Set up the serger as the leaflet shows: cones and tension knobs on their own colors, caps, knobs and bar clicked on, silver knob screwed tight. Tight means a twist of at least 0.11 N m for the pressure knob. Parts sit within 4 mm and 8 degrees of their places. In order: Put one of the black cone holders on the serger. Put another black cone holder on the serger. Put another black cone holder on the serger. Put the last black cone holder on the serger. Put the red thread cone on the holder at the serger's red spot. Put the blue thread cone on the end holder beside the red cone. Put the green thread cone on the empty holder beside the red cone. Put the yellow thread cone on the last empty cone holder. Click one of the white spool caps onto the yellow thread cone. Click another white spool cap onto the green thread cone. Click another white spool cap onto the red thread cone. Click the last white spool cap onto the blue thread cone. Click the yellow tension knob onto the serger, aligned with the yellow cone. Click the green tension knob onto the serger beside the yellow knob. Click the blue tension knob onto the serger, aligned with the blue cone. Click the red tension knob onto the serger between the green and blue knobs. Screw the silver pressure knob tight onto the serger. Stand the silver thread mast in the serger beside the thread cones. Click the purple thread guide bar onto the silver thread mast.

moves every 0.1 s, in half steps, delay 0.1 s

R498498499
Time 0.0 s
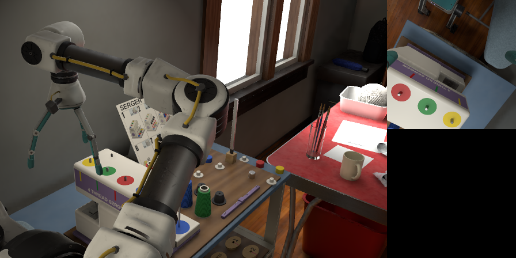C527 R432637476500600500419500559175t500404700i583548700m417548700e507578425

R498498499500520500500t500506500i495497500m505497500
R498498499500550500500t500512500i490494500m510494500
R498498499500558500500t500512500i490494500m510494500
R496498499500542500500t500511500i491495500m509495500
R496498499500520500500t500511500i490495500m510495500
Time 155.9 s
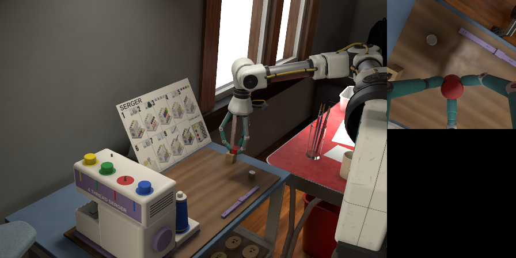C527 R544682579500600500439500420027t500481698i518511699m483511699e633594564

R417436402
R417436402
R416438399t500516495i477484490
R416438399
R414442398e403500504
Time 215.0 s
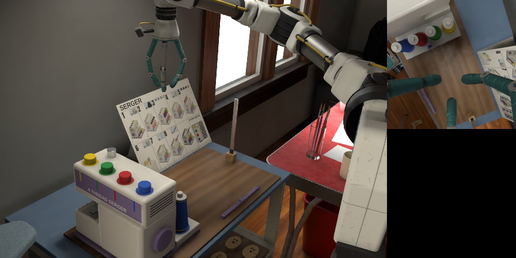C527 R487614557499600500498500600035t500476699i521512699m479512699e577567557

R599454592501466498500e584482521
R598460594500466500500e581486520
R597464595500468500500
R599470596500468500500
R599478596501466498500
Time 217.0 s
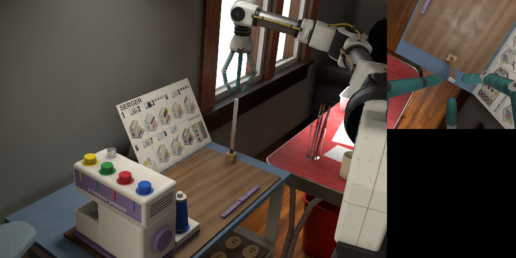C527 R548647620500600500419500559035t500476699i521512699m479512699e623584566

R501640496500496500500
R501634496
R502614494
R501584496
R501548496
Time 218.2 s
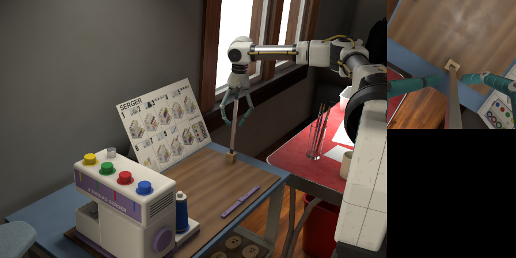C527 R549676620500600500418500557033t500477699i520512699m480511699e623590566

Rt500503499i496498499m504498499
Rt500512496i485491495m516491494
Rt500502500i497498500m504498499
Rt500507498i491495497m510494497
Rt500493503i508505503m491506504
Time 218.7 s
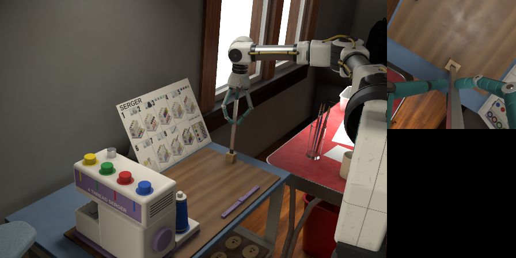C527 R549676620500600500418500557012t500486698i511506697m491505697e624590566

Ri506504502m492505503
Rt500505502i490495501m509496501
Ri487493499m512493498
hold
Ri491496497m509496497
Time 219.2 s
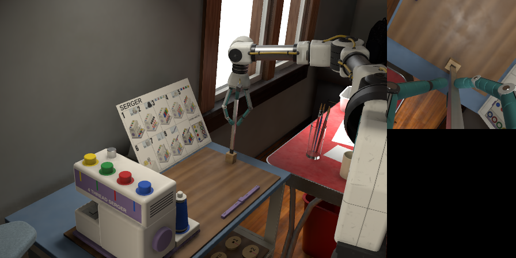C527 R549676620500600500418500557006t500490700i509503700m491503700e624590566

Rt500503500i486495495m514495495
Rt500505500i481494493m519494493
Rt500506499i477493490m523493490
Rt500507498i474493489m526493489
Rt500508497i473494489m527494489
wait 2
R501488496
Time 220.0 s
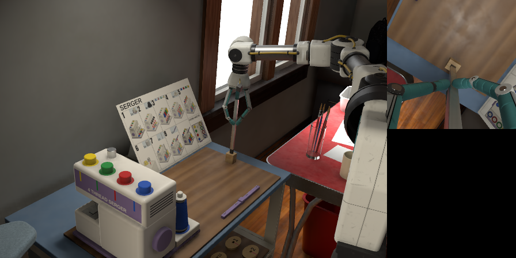C527 R549676620500600500418500557004t500492700i507503699m492504699e624590566

R501478496
R501454498
R501428496
R497398490
R492378482
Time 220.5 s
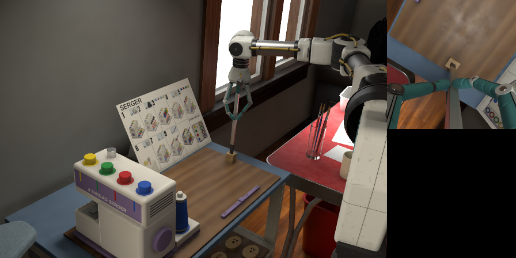C527 R549667620500600500418500557004t500492700i507504700m492504700e625589566

R478370463e492474499
R463376442500502500500e487474501
R446394420e480474501
R435412405e473478502
R429432394e467478502
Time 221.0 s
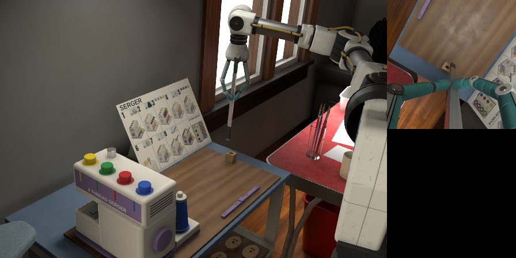C527 R541644609500600500419499558004t500492700i507504700m493504700e623584566

R425446388
R422460382500502500500
R420470379
R420480379
R418486378
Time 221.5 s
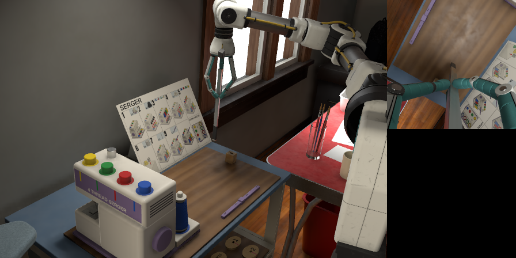C527 R526636586500600501419499559004t500492700i507504700m493504700e614580566

R418494378e438486499
R418498378498502499500e432484496
R418502378e431484494
R420506379e426488492
R420512379499502502500e418492489
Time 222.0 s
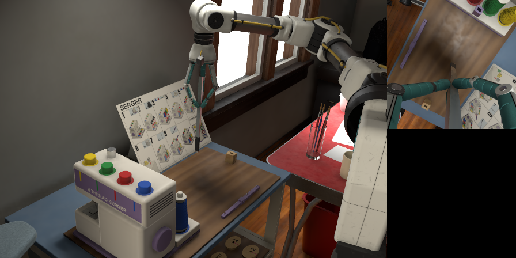C527 R509637562500600500420500560004t500492700i507504700m493504700e600577565

R420518379e415496485
R420522379e412498482
R421528380e412498477
R422536384
R428544391499502502500
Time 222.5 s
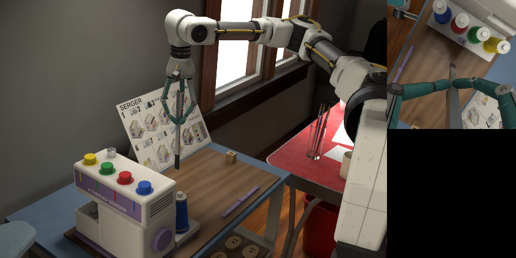C527 R493642539500600500420500560004t500492700i507504700m493504700e581576561

R446546420
R469542449
R487528478
hold
hold
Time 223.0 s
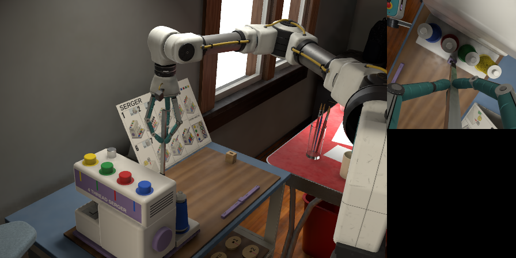C527 R486650528500600500421500561004t500492700i507504700m493504700e573578558

hold
hold
R502502494
R505506493
R505508493
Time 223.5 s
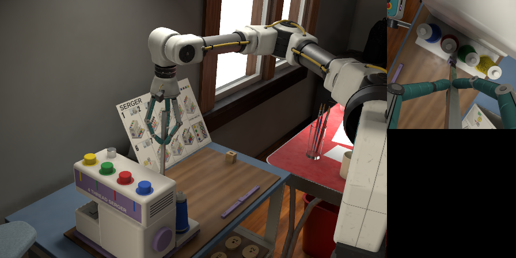C527 R486651528499600500421500561004t500492700i507504700m493504700e573579558

R505504493
hold
hold
hold
R503502499
R503504499
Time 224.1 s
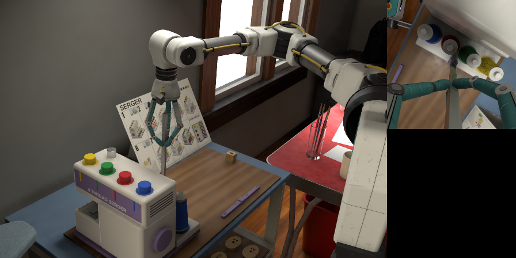C527 R486651528499600500421500561004t500492700i507504700m493504700e573579558

R503506499
R501504498
R501508498
R501512496
hold
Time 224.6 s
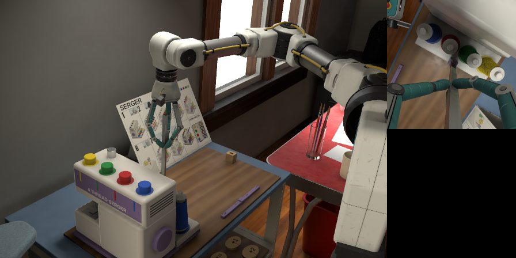C527 R486653528499600500421500561004t500492700i507504700m493504700e573580558

hold
hold
hold
R501498498
R501500498
R500508500501502498500
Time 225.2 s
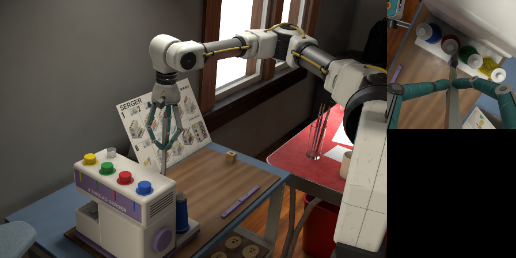C527 R486655528499600500421500561004t500492700i507504700m493504700e573581558

R498518499499502497500
R498532499
R498544499e494518500
R499546497500502500500e496518500
R501540496e500514500
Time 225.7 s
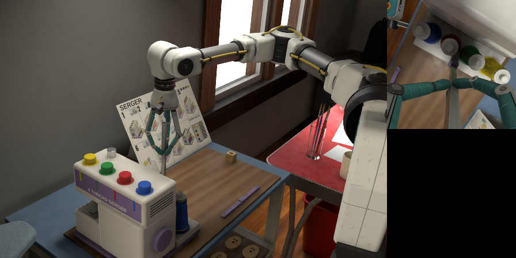C527 R486661528501600499421501562004t500492700i507504700m493504700e572583558

R501530496
R501520496
hold
hold
hold
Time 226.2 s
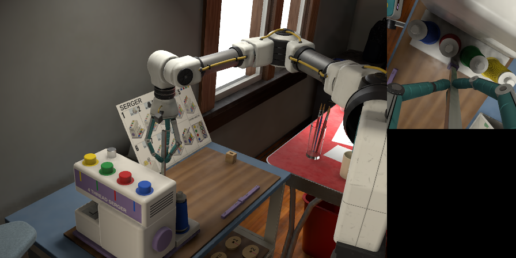C527 R486666528501600499422501562004t500492700i507504700m493504700e572585558

hold
R501496498t500500499i497499499m503499499
R501492498t500499500i500500501m500500501
R501488496i501500500m499500500
R501482496t500499500i501501499m499501499
R501466496t500498500i501501499m499501499
R501442498t500497500i502502499m498502499
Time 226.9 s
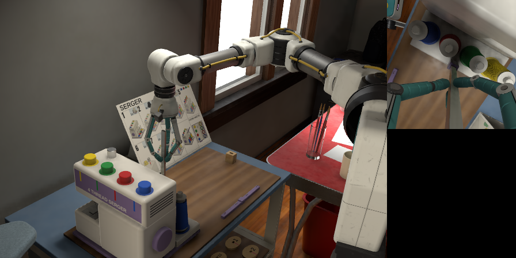C527 R486664528501600499422501562009t500489700i510505700m490505700e572584558

R501406498t500492500i506504500m494504500
R501376496t500488500i510507500m490506500
R503358497t500485499i513508500m487508500e503438493
R510358497t500487500i512507500m488507500
R541392510t500492500
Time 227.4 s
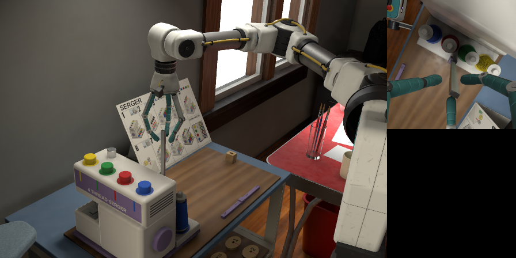C527 R486641528500600499422501562042t500472699i524513700m476513700e573574557

R577438523
R605498534i501501500m499501500
R614544538
R612578537501498498500
R607594535
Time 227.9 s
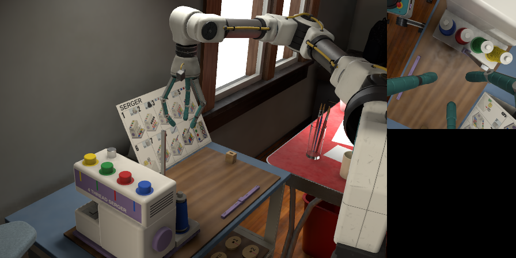C527 R504640535500600499422500562049t500469700i527516700m473516700e591576563

R601602532e608544520
R598604529
R595608527
R591612526
R586616526
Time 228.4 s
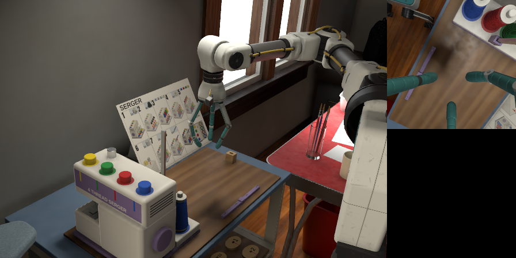C527 R523662542501600500421501562049t500469700i527516700m473516700e611585567

R585618526
R583618525
R579620523
R575624522502498501500
R571626522
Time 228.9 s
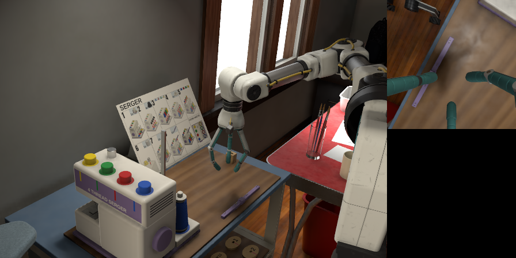C527 R539686548501600500421501561049t500469700i527516700m473516700e626593565

R569628521
R563626519
R549606513
R533582509
R516548502
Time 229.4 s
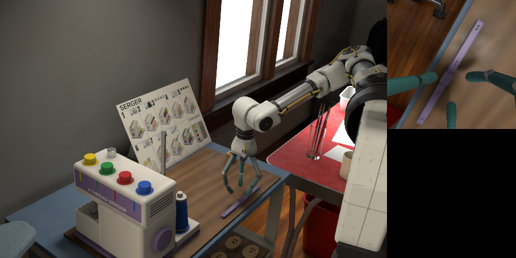C527 R551710552501600500421501561049t500469700i527516700m473516700e632597564

hold
hold
hold
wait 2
R501516498499500502500t500503500i497499500m503499500e493498501
R499530497t500509500i493496500m507496500
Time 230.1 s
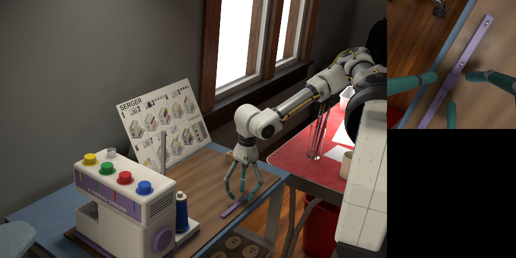C527 R552713552501600500421500561049t500469700i527516700m473516700e631598564

R499530497t500513500i489494500m510494500
Rt500513500i490494500m510494500
R501506496t500512500i489494500m511494500
Rt500506500i496497500m505497500
Rt500502499i498498499m501499499
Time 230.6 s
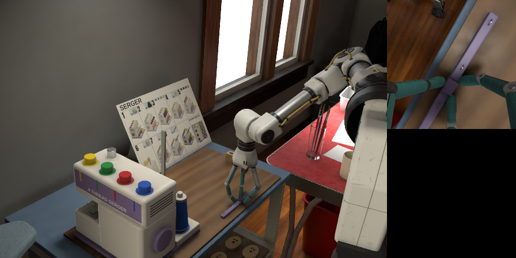C527 R551718552500600500421500561021t500484700i515510700m485509700e630598564

Rt500510496i489492495m511492495
Rt500518492i478486490m521486490
Rt500524491i472483487m527483488
R501492498t500523491i474482488
R501484498t500521492i489486494m516483492
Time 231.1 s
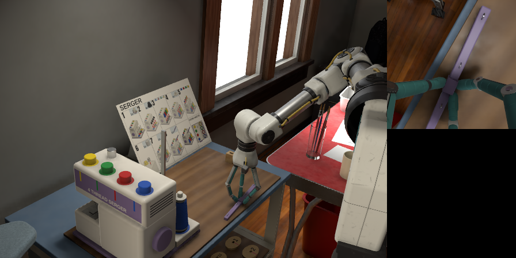C527 R551718552500600500421500561011t500485699i505509697m494509697e630598564

R497468497500492500500t500516494i497486497m504486496
R491446496500478500500i498486497m503485496
R478420495500462500500t500518494i498486497
R464396494500454500500t500521493i497486497m503485497
R449380492500450500500
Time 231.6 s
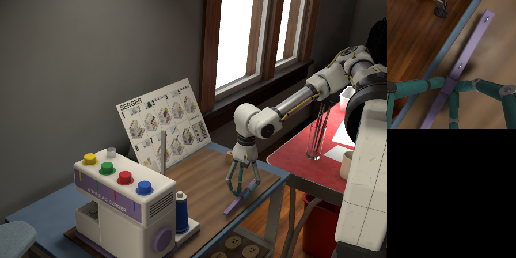C527 R549709552500600500414500550011t500483699i506507697m494508697e631596564

R437374490500450500500t500520493i498486496m502484496
R429374489500448500500m502484496
R425378487501448498500i500485497m501484496e448472511
R422380486501448498500
R420380485501450498500
